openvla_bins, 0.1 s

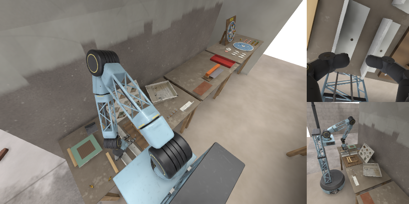R -239 401 955, 5 56 83, 46 -75 48, 27, tips 0 -27 158, 30 124 157, 0 24 160, -30 123 159. Base. Head -43 50. Camera 1081, 0 -64 -77

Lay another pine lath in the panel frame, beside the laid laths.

115 141 118 129 140 141 46 128 128 128 128 128 128 128 128 128 128 128 128 128 128 128 128 128
